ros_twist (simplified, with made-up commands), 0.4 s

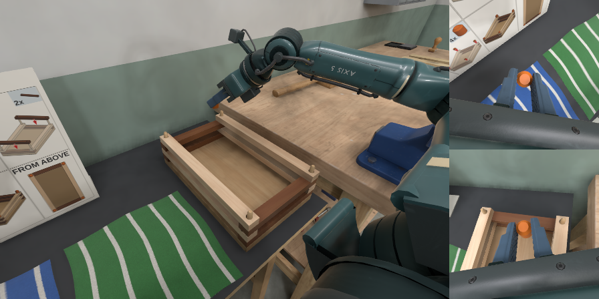R 515 -363 179, 70 26 -67, 35 -94 0, 21. L 456 156 169, 33 -39 -86, -76 -65 0, 21. Base. Head -39 38. Camera 97 -54 424, 61 -50 -61, -63 -78 0

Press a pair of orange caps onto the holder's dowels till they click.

right_twist: {linear: {x: 0.000, y: 0.000, z: 0.000}, angular: {x: 0.00, y: 0.00, z: 0.00}}
right_gripper: {position: 0.012}
left_twist: {linear: {x: 0.000, y: 0.000, z: 0.000}, angular: {x: 0.00, y: 0.00, z: 0.00}}
left_gripper: {position: 0.012}
cmd_vel: {linear: {x: 0.005, y: -0.060}, angular: {z: 0.000}}
head: {pan: 0.00, tilt: 0.00}
